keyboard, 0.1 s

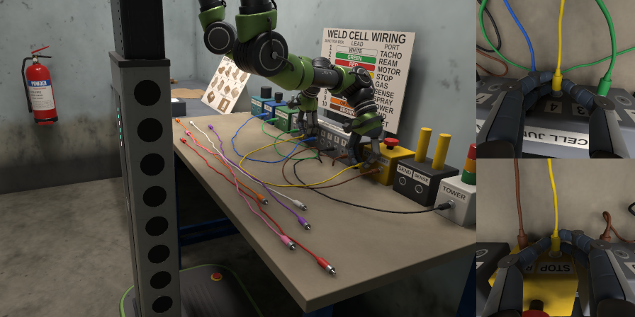R 372 388 975, 0 100 0, -50 0 87, 10, tips 0 -15 144, 12 13 145, -12 13 146. L 255 388 1242, 4 99 -10, -37 10 92, 12, tips 0 17 144, 12 -13 146, -12 -12 146. Base. Camera 436, 1 37 93, 100 -2 0

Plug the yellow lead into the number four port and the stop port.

R> z13 index 0 1 0
